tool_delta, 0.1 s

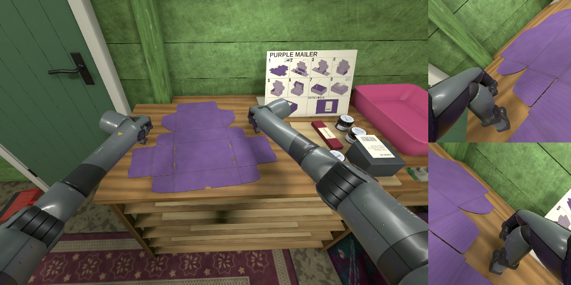R 178 564 683, -3 98 18, -21 -18 96, 9, tips 17 15 108, 24 37 76, 6 44 75, -13 40 67. L -287 566 615, 2 98 18, -13 18 -98, 11, tips 17 -16 108, 25 -42 64, 6 -44 75, -13 -40 67. Base. Head 0 45. Camera 581, 0 71 71, 100 0 0

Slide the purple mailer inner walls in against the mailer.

R501498514500500500499t500500500i500500493m500500499r500500499 L500501514500500500499t500500500i500501501m500500500r500500499 B500500500
